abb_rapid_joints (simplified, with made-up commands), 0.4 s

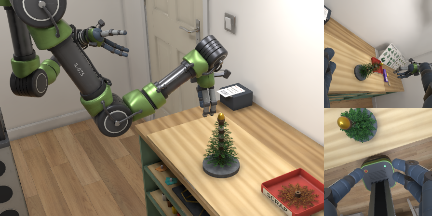R joints 1 16 101 41 -104 115, 559 -159 314, 1 0 -100, -19 -98 0, 44, tips 0 -31 145, 12 30 146, -12 30 147. L joints 49 -12 113 113 -102 67, 447 288 427, 81 -54 -22, -19 -61 77, 126, tips 0 75 145, 12 -74 147, -12 -74 147. Torso joints 826. Base. Camera -57 -1266 1005, 34 81 -48, 91 -41 -6
T_ROB_R: MoveAbsJ [0.9,15.8,101.1,40.5,-103.7,114.7], v10, fine, tool0;
T_ROB_R: g_MoveTo 43.6;
T_ROB_R: Set_thumb [0.0,-30.9,145.3];
T_ROB_R: Set_index [11.5,29.7,146.5];
T_ROB_R: Set_middle [-11.5,29.8,146.8];
T_ROB_L: MoveAbsJ [49.4,-11.9,113.1,112.7,-102.2,67.5], v10, fine, tool0;
T_ROB_L: g_MoveTo 126.1;
T_ROB_L: Set_thumb [0.0,75.2,145.4];
T_ROB_L: Set_index [11.5,-74.1,146.5];
T_ROB_L: Set_middle [-11.5,-74.1,146.5];
Set_torso [826.0];
Set_base [0.0,0.0,0.0];

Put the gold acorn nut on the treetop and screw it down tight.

T_ROB_R: MoveAbsJ [1.2,14.5,103.0,39.9,-103.2,116.4], v20, fine, tool0;
T_ROB_R: g_MoveTo 43.8;
T_ROB_R: Set_thumb [0.0,-30.7,145.4];
T_ROB_R: Set_index [11.5,29.8,146.4];
T_ROB_R: Set_middle [-11.5,30.0,146.7];
Set_base [0.1,0.0,0.0];
